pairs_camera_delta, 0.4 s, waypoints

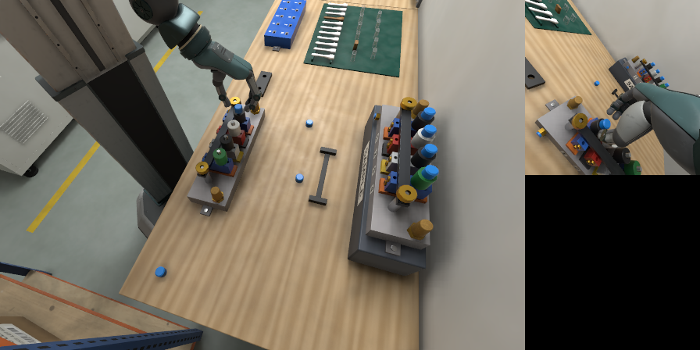R -57 -166 568, 3 59 81, 99 10 -11, 33, tips 15 23 125, 21 70 125, 4 71 125. Base. Camera 524, -5 -50 -86

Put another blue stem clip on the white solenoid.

position x=+58 y=-11 z=+3 rotation rx=+1.6 ry=-0.3 rz=-1.5 grip=-1 thumb thumb_x=+0 thumb_y=+0 thumb_z=+0 index index_x=+0 index_y=+0 index_z=+0 middle middle_x=+1 middle_y=+0 middle_z=+0 | base forward=+0 left=+0 turn_left=+0.0
